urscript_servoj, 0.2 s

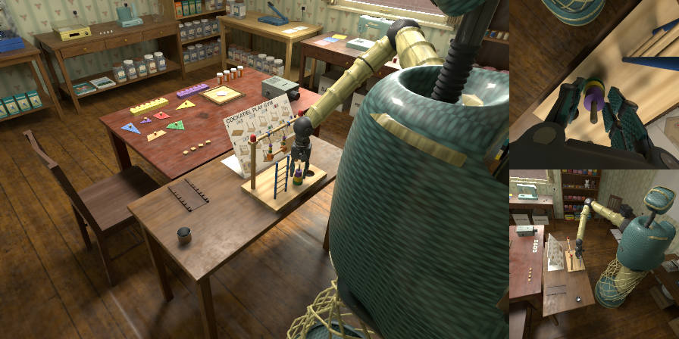R joints 106 52 34 119 76 48 -53, 569 -313 93, 0 0 -100, 87 50 0, 42. Torso joints 802. Base. Camera -87 604 977, 56 -55 -62, -70 -72 0
servoj([1.8555, 0.9116, 0.5892, 2.0765, 1.3285, 0.8295, -0.9244])
rq_move(159)
set_torso([0.802])
set_base([0.000, 0.000, 0.0000])

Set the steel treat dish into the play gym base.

servoj([1.8956, 0.9250, 0.5849, 2.1008, 1.3507, 0.8507, -0.9352])
set_base([0.000, 0.000, -0.0003])
